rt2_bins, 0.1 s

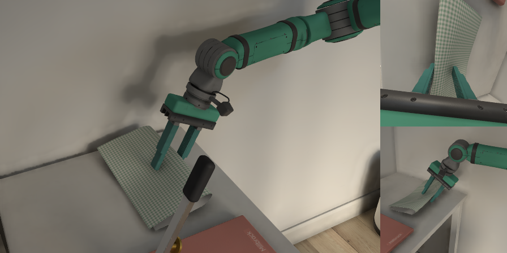R 403 559 782, -1 49 -87, -3 87 49, 45. Camera -364 894 1432, 74 -39 -55, -47 -88 -1

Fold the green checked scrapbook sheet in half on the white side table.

0 128 126 126 115 128 128 133
